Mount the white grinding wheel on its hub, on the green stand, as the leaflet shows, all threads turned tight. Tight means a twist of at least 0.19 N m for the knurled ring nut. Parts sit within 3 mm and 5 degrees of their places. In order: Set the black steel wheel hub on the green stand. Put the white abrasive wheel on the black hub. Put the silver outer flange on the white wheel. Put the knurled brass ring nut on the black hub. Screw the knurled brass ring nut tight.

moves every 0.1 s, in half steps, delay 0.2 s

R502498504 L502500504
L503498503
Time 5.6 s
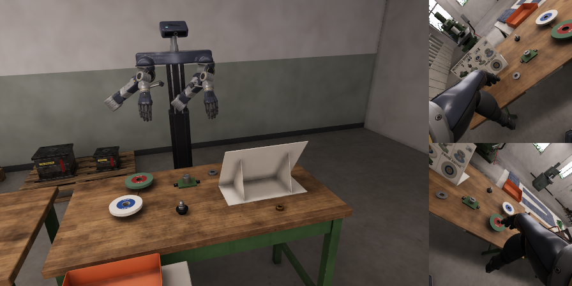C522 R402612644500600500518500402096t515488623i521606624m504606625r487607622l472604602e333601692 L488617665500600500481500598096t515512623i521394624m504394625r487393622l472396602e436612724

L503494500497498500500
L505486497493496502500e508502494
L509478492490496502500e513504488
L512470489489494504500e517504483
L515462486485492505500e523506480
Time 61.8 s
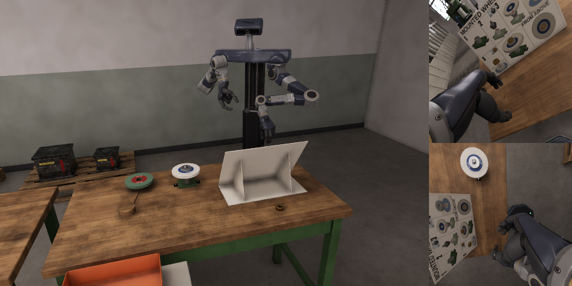C522 R528592622568565464443576530044t515517624i524577625m507576625r490540566l478538559e493578697 L578654645500600500475500597065t515494624i524413625m506413625r491460566l479461559e652599666

B467556469
B468554470
B469552472
B470549473
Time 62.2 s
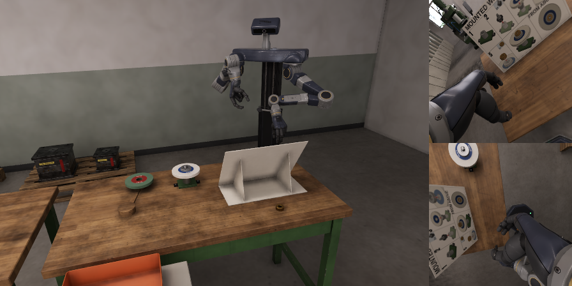C522 R543592629564564458446576536044t515517624i524577625m507576625r490540566l478538559e516578706 L595654646500600500485500599065t515494624i524413625m506413625r491460566l479461559e671599660

B472547474
B473545475
B475542476
B476539478
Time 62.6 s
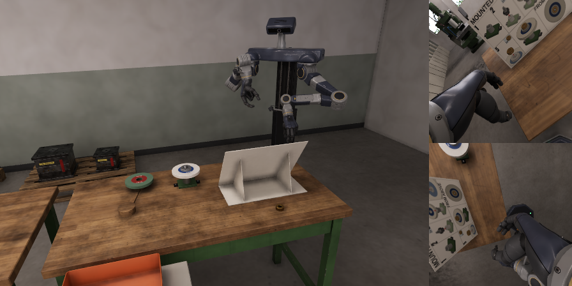C522 R558592633560565453449576540044t515517624i524577625m507576625r490540566l478538559e536578713 L611654646500600500493500600065t515494624i524413625m506413625r491460566l479461559e687599654

B478536480
B480533481
B482530483
B483527485
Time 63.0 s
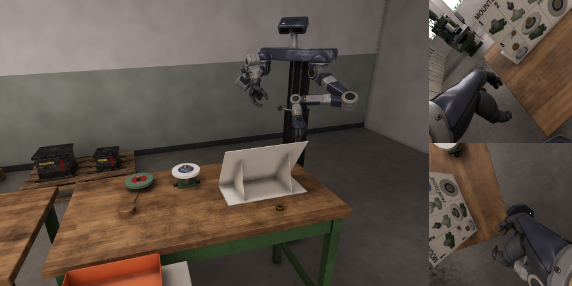C522 R569592636557565449452576543044t515517624i524577625m507576625r490540566l478538559e552578716 L623654645500600500499500600065t515494624i524413625m506413625r491460566l479461559e698599648

B485524487
B487521488
B489518490
B491514492
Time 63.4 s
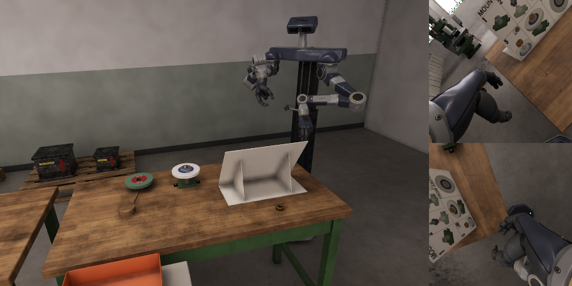C522 R577592637555565447454576545044t515517624i524577625m507576625r490540566l478538559e563579718 L631654644500600500504500600065t515494624i524413625m506413625r491460566l479461559e706599644

B493510494
B496507496
B498504498
hold
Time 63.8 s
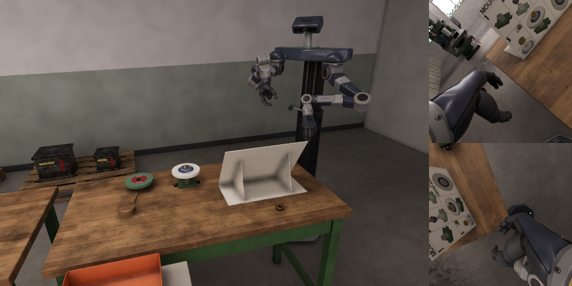C522 R581592638553565445455576546044t515517624i524577625m507576625r490540566l478538559e568579719 L635654644500600500506500600065t515494624i524413625m506413625r491460566l479461559e710599642

hold
hold
hold
hold
